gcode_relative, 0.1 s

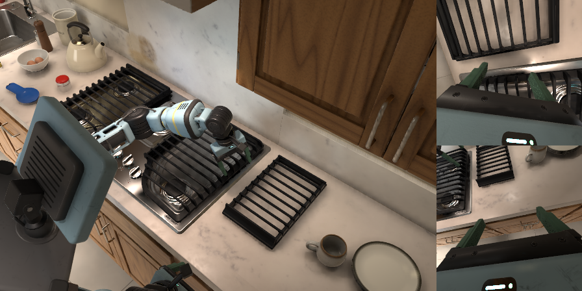R 513 -122 1110, 53 52 -67, 70 -71 1, 110. L 662 327 1030, 29 -10 -95, -90 -37 -24, 88. Camera 536 -548 2045, 5 69 -72, 100 -7 0

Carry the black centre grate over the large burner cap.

T1 G91 G1 X0.0 Y-0.1 Z0.0
T2 G91 G1 X15.9 Y-20.1 Z-1.8 A-2.0 B-0.2 C3.2 S88.0
